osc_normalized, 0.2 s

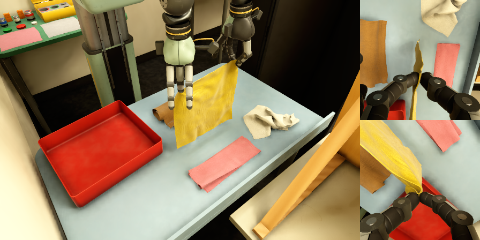R 535 -46 296, 3 0 -100, 79 -61 3, 0, tips 0 -10 146, 23 86 141, 0 6 148, -23 86 141. L 536 173 294, 4 7 -100, 100 0 4, 0, tips 0 8 146, 23 -77 145, 0 -7 148, -23 -78 145. Base. Camera 984 -375 714, -58 41 -70, 60 80 -2

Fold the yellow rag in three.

[-0.002, -0.003, -0.011, -0.015, 0.002, 0.162, 1.00, 0.000, 0.000, 0.000, 0.000, 0.000, 0.000, 0.000, -0.006, -0.005, 0.000, 0.000, 0.000, -0.002, -0.003, -0.007, 0.000, 0.000, 0.000, 1.00, 0.000, 0.000, 0.000, 0.000, 0.000, 0.000, 0.000, 0.000, 0.000, 0.000, 0.000, 0.000, 0.000, 0.000, 0.000]
